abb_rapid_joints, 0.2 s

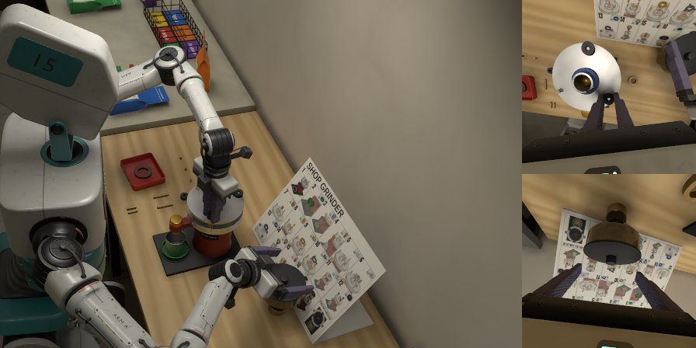R joints 74 56 -89 114 -153 41 -118, 602 -155 157, 78 33 -53, -39 92 0, 128. L joints 108 16 -98 96 -73 86 106, 416 17 207, 0 0 -100, 46 -89 -1, 23. Torso joints 310. Base. Camera 171 -1042 1434, 23 68 -70, 97 -21 12
T_ROB_R: MoveAbsJ [73.7,55.7,-89.4,114.1,-153.0,41.2,-117.8], vmax, fine, tool0;
T_ROB_R: g_MoveTo 127.6;
T_ROB_L: MoveAbsJ [107.5,15.7,-97.6,96.3,-73.3,85.9,106.3], vmax, fine, tool0;
T_ROB_L: g_MoveTo 22.6;
Set_torso [310.1];
Set_base [0.0,0.0,0.0];

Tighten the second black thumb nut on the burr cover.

T_ROB_R: MoveAbsJ [73.7,55.7,-89.5,114.0,-153.0,41.1,-117.8], vmax, fine, tool0;
T_ROB_L: MoveAbsJ [105.2,15.8,-95.0,95.6,-75.1,88.0,77.4], vmax, fine, tool0;
T_ROB_L: g_MoveTo 0.0;
